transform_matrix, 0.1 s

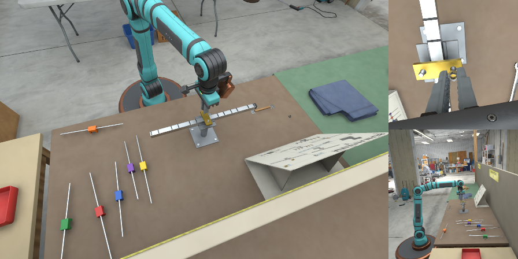R 669 98 185, 0 0 -100, -100 -1 0, 12. Camera 1066 -164 788, -46 25 -85, 44 90 3
matrix: 0.011 -1.000 -0.002 0.669 -1.000 -0.011 0.003 0.098 -0.003 0.002 -1.000 0.185; gripper: 0.012

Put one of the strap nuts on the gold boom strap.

matrix: 0.011 -1.000 -0.003 0.668 -1.000 -0.011 0.003 0.098 -0.003 0.003 -1.000 0.178; gripper: 0.000
